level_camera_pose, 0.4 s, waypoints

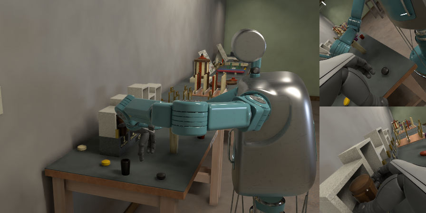R -162 470 1520, -89 36 28, 31 1 95, 48, tips 15 11 124, 21 74 126, 4 74 126. L -43 470 1147, 0 100 1, -40 1 -92, 61, tips 15 -8 124, 21 -85 125, 4 -84 125. Base. Camera 612, 0 25 97, 100 -1 0
R459617630411536528531501595048t500500500i500500500m500500500 L489617537500600501460501408061t500500500i500500500m500500500 B500500500

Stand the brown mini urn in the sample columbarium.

R463617629411536528530501595059t501498500i500508500m500509500 L489617537500600501460501408062i501500500
